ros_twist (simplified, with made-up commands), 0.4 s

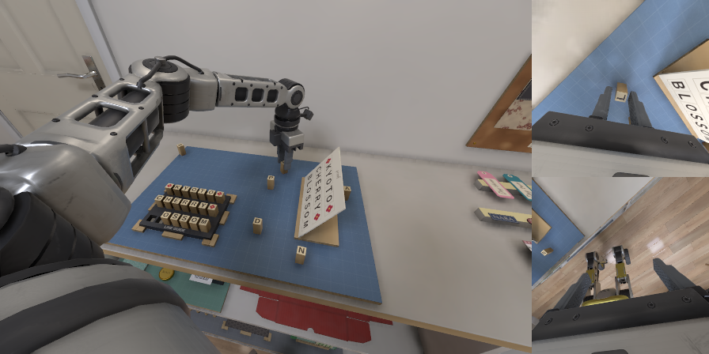R 290 -170 264, 0 0 -100, 0 -100 0, 110. L 557 320 52, 0 0 -100, -46 -89 0, 30. Base. Head 37 40. Camera 108 51 432, 61 46 -65, 60 -80 0

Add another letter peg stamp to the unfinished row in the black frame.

right_twist: {linear: {x: 0.000, y: 0.000, z: 0.000}, angular: {x: 0.00, y: 0.00, z: 0.00}}
right_gripper: {position: 0.110}
left_twist: {linear: {x: 0.000, y: 0.001, z: -0.009}, angular: {x: 0.00, y: 0.00, z: 0.00}}
left_gripper: {position: 0.000}
cmd_vel: {linear: {x: 0.000, y: 0.000}, angular: {z: 0.000}}
head: {pan: 0.00, tilt: 0.00}
